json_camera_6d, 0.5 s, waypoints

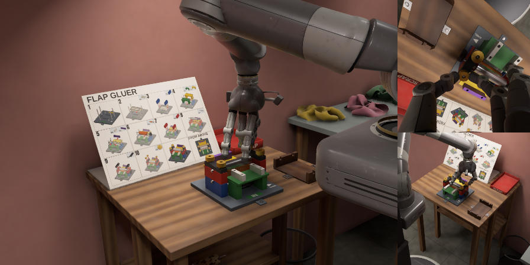R 146 30 1238, 4 95 32, -47 30 -83, 19, tips 0 -22 175, 30 99 175, 0 20 177, -30 99 175. Base. Camera 547, -4 -95 -32
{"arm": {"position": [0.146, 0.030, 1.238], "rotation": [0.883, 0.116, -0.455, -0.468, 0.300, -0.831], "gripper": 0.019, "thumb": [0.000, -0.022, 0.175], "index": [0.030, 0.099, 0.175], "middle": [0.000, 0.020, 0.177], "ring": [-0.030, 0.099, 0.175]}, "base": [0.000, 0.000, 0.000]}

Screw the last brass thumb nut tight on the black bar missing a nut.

{"arm": {"position": [0.148, 0.028, 1.237], "rotation": [0.995, -0.068, 0.079, 0.097, 0.311, -0.945], "gripper": 0.027, "thumb": [0.000, -0.026, 0.176], "index": [0.030, 0.099, 0.175], "middle": [0.000, 0.024, 0.178], "ring": [-0.030, 0.099, 0.175]}, "base": [0.000, 0.000, 0.001]}
